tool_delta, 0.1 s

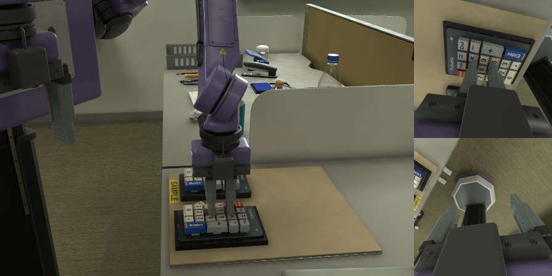R -205 196 421, 0 100 0, -57 0 -82, 94. L 22 410 629, 1 100 1, -100 1 -10, 22. Base. Camera 466, 0 40 91, 100 1 0

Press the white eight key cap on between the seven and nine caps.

R500500500 L500500500500500500485 B500500500
